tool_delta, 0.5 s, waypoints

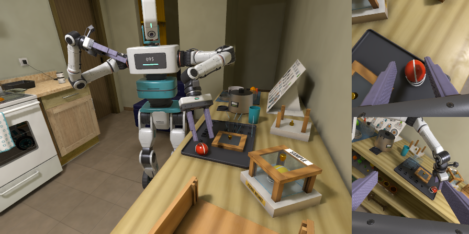R -290 75 992, 91 39 -15, -2 -32 -95, 128. L 89 364 642, 15 83 -53, -96 1 -26, 57. Base. Camera 446, -2 39 92, 100 6 0

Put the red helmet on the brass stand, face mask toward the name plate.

R500500500 L498506503500500500500 B500500500
